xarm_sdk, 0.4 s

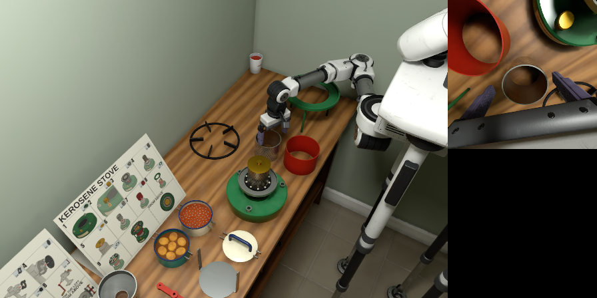R 592 -20 926, 0 1 -100, 43 90 1, 110. Base. Camera 179 1006 2042, 36 -57 -74, -85 -53 -1
arm.set_servo_cartesian([592.4, -20.4, 925.9, 179.7, 0.0, 154.5])
arm.set_gripper_position(850)
base.move(0.0, 0.0, 0.0)

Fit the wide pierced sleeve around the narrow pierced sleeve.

arm.set_servo_cartesian([593.9, -20.2, 914.8, 179.8, 0.1, 154.4])
